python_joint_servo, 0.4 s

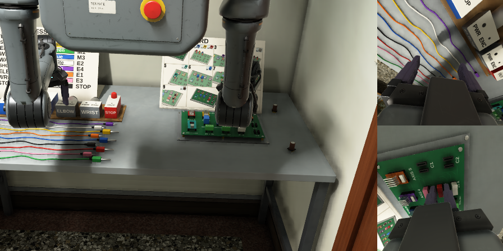R joints 1 2 9 92 26 -93 55, 419 -350 42, 0 0 -100, -100 0 0, 20. L joints -7 0 10 110 7 -103 23, 380 320 103, 0 0 -100, 64 -77 0, 94. Torso joints 519. Base. Camera -847 -104 696, 88 -4 -47, -1 -100 5
right.servo_j([0.011, 0.028, 0.157, 1.605, 0.446, -1.630, 0.968])
right.gripper.move(0.020)
left.servo_j([-0.126, 0.005, 0.167, 1.918, 0.126, -1.798, 0.405])
left.gripper.move(0.094)
torso.move(0.519)
base.move(0.000, 0.000, 0.000)

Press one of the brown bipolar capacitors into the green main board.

right.servo_j([-0.021, 0.076, 0.163, 1.722, 0.499, -1.735, 1.026])
right.gripper.move(0.031)
